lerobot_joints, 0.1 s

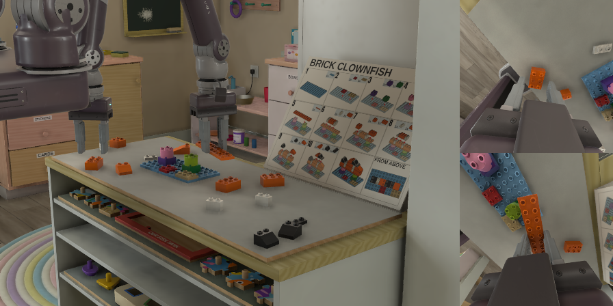R joints -11 43 30 83 -2 24 -62, 467 -112 88, 0 -1 -100, 97 -26 1, 31. L joints -8 35 40 115 1 -10 52, 300 157 59, 0 0 -100, 71 -70 0, 46. Torso joints 795. Base. Camera -455 -1345 472, 60 76 -25, 79 -62 -1
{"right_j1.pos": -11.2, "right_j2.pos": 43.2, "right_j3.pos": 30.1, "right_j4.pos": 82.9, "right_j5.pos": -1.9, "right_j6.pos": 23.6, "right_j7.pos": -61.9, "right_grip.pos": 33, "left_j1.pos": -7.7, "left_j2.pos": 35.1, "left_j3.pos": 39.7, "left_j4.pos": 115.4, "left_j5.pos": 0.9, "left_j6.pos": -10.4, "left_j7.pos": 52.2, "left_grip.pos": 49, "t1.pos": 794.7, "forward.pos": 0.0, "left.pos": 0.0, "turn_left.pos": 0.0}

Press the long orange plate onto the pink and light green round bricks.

{"right_j1.pos": -19.7, "right_j2.pos": 43.9, "right_j3.pos": 29.6, "right_j4.pos": 81.9, "right_j5.pos": 0.0, "right_j6.pos": 24.6, "right_j7.pos": -65.2, "right_grip.pos": 0, "left_j1.pos": -7.6, "left_j2.pos": 35.1, "left_j3.pos": 39.7, "left_j4.pos": 115.4, "left_j5.pos": 0.6, "left_j6.pos": -10.4, "left_j7.pos": 52.4, "left_grip.pos": 49, "t1.pos": 794.7, "forward.pos": 0.1, "left.pos": 0.0, "turn_left.pos": 0.0}
